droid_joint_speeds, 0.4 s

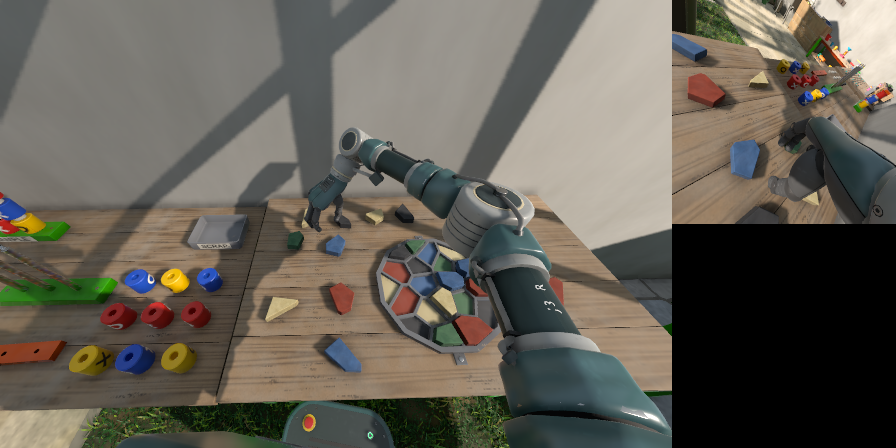R joints 84 6 -89 51 122 -85 -88, 557 103 78, -1 -1 -100, -66 75 0, 47, tips 15 16 124, 24 78 125, 6 78 125, -10 40 66, -21 39 60. Torso joints 611. Base. Camera 133 11 551, 66 10 -74, 15 -99 0

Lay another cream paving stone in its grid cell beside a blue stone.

[0.00, -0.17, -0.08, -0.14, -0.25, 0.89, 1.27, 0.51, 0.000, 0.000, 0.000, 0.000, 0.000, 0.000, 0.000, 0.000, 0.000, 0.000, 0.000, 0.000, 0.000, 0.000, 0.000, -0.002, 0.000, 0.000, 0.000]
